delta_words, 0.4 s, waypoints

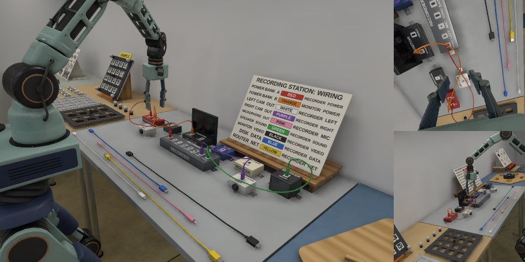R -178 356 1211, -5 100 8, -79 1 -61, 60. Base. Camera 533, 1 37 93, 100 -3 0

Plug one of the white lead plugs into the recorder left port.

R left 2 down 7 near 109 tipnear 15 cw 2 tipright 10 B500500500
